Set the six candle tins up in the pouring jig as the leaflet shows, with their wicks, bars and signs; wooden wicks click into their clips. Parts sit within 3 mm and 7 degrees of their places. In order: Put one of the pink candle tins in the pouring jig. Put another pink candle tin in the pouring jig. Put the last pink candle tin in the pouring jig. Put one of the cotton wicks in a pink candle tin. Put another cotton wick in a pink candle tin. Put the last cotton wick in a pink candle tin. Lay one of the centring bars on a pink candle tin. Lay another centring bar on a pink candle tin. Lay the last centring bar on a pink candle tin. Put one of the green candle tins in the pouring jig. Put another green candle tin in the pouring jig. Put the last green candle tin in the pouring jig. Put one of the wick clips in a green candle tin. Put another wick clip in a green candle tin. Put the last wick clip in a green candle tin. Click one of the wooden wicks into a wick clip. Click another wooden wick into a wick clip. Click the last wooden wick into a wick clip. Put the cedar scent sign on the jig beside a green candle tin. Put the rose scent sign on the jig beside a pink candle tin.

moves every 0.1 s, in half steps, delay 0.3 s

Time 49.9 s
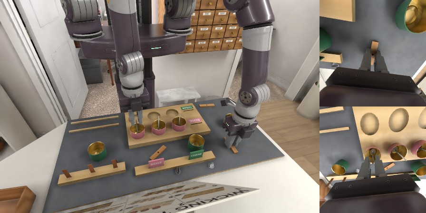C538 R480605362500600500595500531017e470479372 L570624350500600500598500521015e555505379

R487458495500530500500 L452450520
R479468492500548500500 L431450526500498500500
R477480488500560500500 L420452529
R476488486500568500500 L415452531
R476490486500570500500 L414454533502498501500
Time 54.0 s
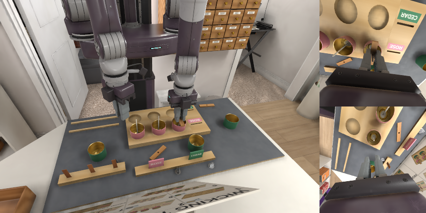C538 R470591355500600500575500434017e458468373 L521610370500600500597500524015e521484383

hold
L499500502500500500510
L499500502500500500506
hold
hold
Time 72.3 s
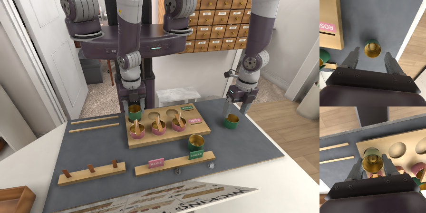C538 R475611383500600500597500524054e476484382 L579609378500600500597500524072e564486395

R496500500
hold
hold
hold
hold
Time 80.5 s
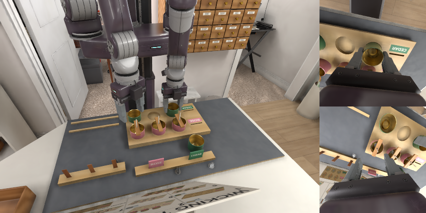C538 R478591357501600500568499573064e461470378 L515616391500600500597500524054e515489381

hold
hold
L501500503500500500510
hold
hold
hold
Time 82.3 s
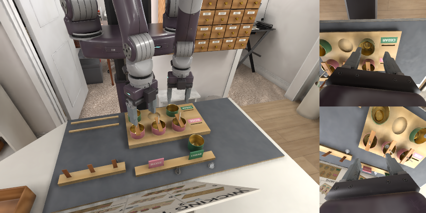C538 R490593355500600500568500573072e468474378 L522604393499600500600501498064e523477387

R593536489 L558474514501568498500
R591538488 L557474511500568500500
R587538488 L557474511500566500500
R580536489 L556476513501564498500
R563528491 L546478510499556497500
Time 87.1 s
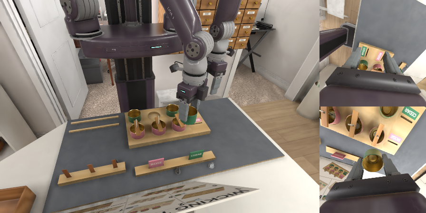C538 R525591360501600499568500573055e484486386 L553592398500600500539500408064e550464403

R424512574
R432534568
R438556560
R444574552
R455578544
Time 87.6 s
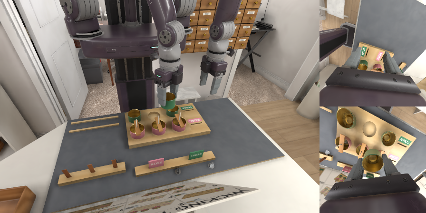C538 R507590377501600499568500573055e475473394 L553591398500600500539500408064e550464403

R469568529
R482550518
R491526509
hold
hold
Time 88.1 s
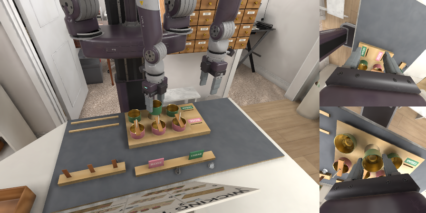C538 R496608388500600500568500573055e479483396 L553591398500600500539500408064e549464403

hold
hold
R497500501
hold
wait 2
R495508502
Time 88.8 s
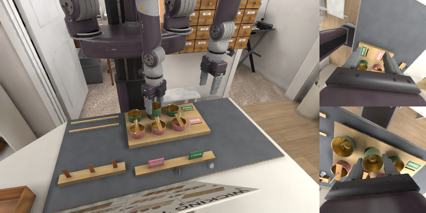C538 R495611388500600500568500573055e480486395 L553592398500600500539500408064e550464403

R493518501
R495520502
R497518501
R497516501
R497516501
R499510502
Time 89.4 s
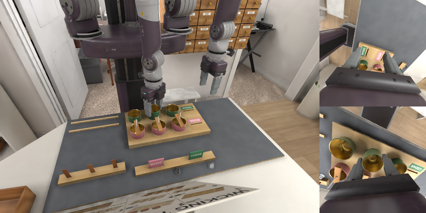C538 R495614388500600500568500573055e481488395 L553591398500600500539500408064e550464403

hold
hold
R497500501500500500510
R497500501500500500509
hold
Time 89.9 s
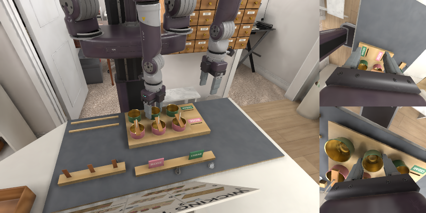C538 R495617388500600500568500573055e482491394 L553591398500600500539500408064e550464403

hold
hold
hold
R497478501
R498454499
R502436492500502500500
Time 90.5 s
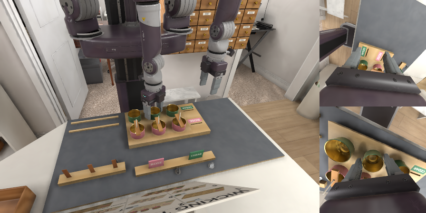C538 R495617388500600500568500573064e482492394 L553592398500600500539500408064e550464403

R504428479500506500460
R510426458500514500460
R516430437500518500474
R520448425500522500500
R524466418500524500500
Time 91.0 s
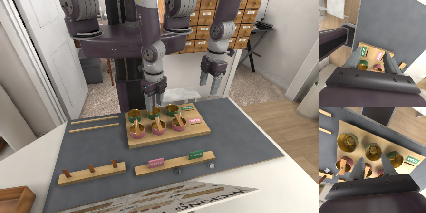C538 R496603385500600500570500571033e478481395 L553592398500600500539500408064e550464403

R527486411500526500500
R530498401499528502500
R529516398499528502500
R528528400498528499500
R527536404498528499500
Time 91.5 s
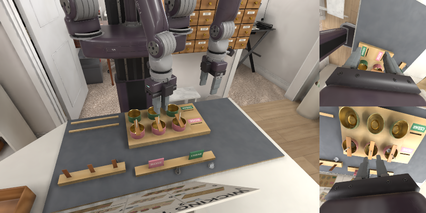C538 R502594367501600500582499557023e473477387 L553591398500600500539500408064e550464403

R528536404498528499500
R528538404498528499500
R526538408496526498500
R521542428496520498500
R516548447496516498500
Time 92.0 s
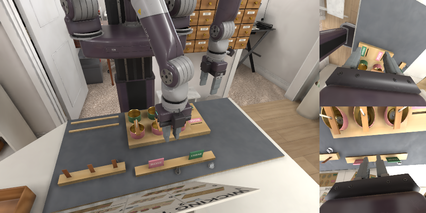C538 R512602338500600501595500532023e477493373 L553591398500600500539500408064e549464403

R509548469498510499500
R504544484
R500528496
hold
hold
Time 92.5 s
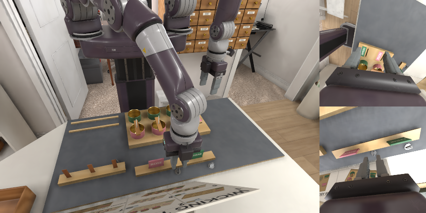C538 R517614323499600501598500518023e479514365 L553591398500600500539500408064e549464403

R499498502498502499500
hold
hold
hold
hold
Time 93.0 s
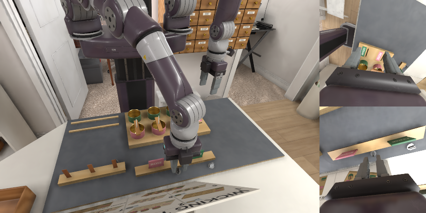C538 R517616323500600500599500517023e479518364 L553591398500600500539500408064e550464403

hold
R499512502500498500500
R504526502
R503532504
R499524502
R497514501
hold
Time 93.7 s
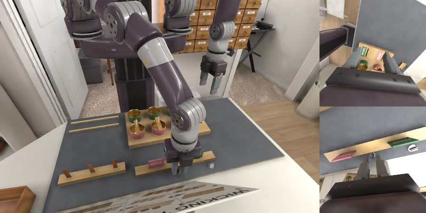C538 R518620323500600500598500518023e479521364 L553591398500600500539500408064e550464403

hold
R497496501501500498483
hold
hold
hold
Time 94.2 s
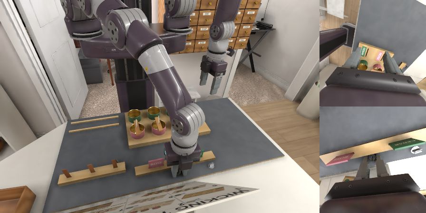C538 R518623323500600500598500518023e479525364 L553591398500600500539500408064e549464403

hold
R496498503498500499497
hold
R498498504500500500504
hold
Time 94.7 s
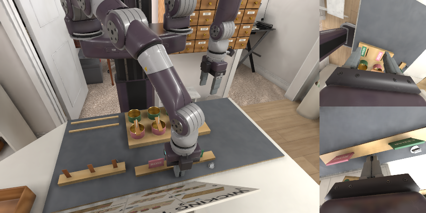C538 R518623323501600500598499518006e479525364 L553592398500600500539500408064e550464403

hold
hold
R497480501
R496462503
R495452511
R488460528
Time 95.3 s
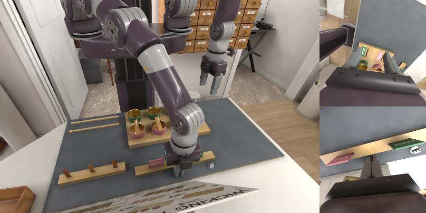C538 R518623323501600500598499518006e479524364 L553592398500600500539500408064e550464403

R480474548
R474492565
R473508571
R475520568
R481530551
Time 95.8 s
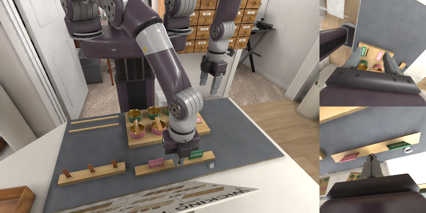C538 R516614328501600500598499518006e479511366 L553592398500600500539500408064e550464403

R488532532
R493528514
R496520504
R497510501
hold
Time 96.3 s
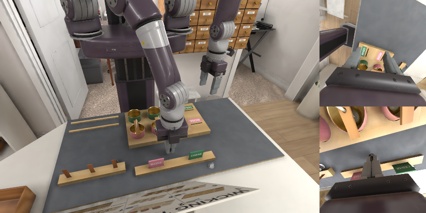C538 R511620342500600500598500518006e480507371 L553591398500600500539500408064e549464403

hold
R497498501500500500515
hold
hold
hold
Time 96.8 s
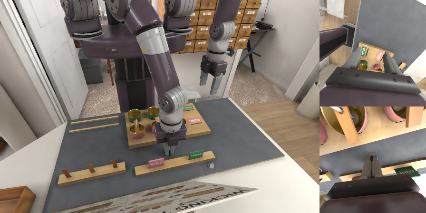C538 R510623343501600500598499518006e480509371 L553591398500600500539500408064e549464403

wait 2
R498484504
R498470504
R496466507
R496472512
R496482512
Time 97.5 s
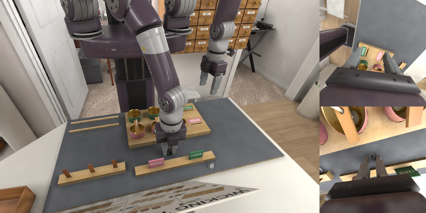C538 R510622343500600500598500518021e480508371 L553592398500600500539500408064e549464403

hold
hold
hold
hold
R497498501
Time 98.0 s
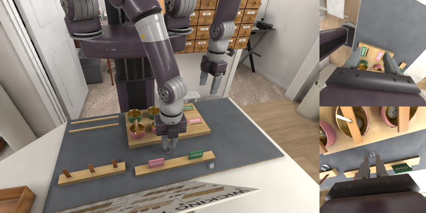C538 R510616345501600500598499518021e479503372 L553591398500600500539500408064e550464403

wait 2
R496512503
R496526504
R496530504
R499524502
R499514502
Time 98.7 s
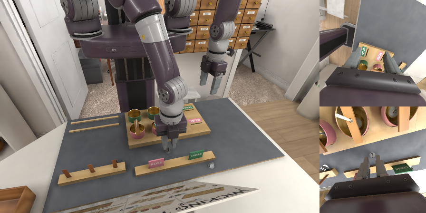C538 R510616344501600500598499518021e479503372 L553591398500600500539500408064e549464403

hold
hold
R497498501498500499485
hold
hold
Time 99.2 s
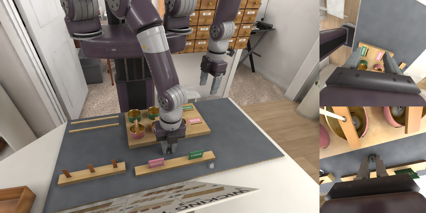C538 R510623345500600500598500518021e480508372 L553592398500600500539500408064e549464403

hold
hold
R496498503500500500497
hold
R497498501500500500504
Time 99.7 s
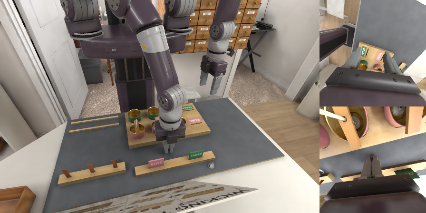C538 R510622345501600500598499518006e480508372 L553592398500600500539500408064e549464403

hold
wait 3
R498478504500498500500
R496456507500494500500
R493434519500480500500
R487420534500466500500
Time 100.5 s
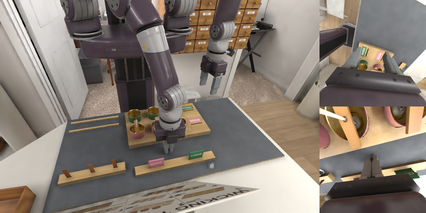C538 R509622345500600500598500518006e480508372 L553592398500600500539500408064e549464403

R484412546502454501500
R482412554501446503500
R481422555501444503500
R480436557501442503500
R479458559502438501500
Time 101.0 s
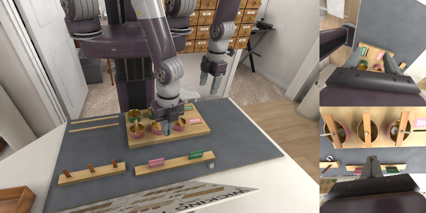C538 R507603352501600499590499544006e477491377 L553592398500600500539500408064e550464403

R480478562502436501500
R479494563501436503500
R479502563501434503500
R477518562502434501500
R478536561500436500500
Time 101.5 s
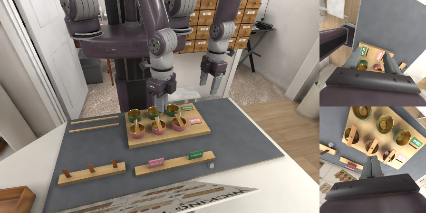C538 R502592367501600499554500584006e473475387 L553592398500600500539500408064e550464403

R478550561500438500500
R479554559500440500500
R485544548501452498500
R488532537501464498500
R492518521500480500500
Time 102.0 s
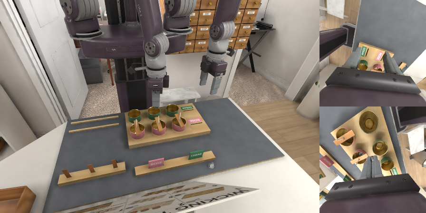C538 R497600382500600499498501600006e475477394 L553591398500600500539500408064e549464403

hold
hold
hold
R497498501
hold
